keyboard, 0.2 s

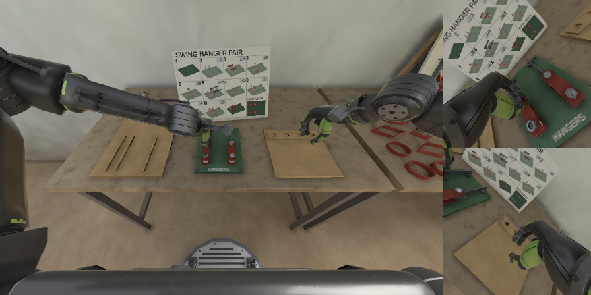R 286 344 336, 1 100 0, -25 1 97, 24, tips 15 27 124, 24 66 125, 6 66 125, -10 40 66, -21 39 59. L -56 411 373, 0 100 4, -19 4 -98, 9, tips 17 -35 123, 24 -58 124, 6 -60 125, -10 -40 59, -21 -40 54. Base. Head 0 50. Camera 463, 0 77 64, 100 0 0

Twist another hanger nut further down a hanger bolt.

R> x1 L> a1 s1 e18 x9 little 0 0 -1
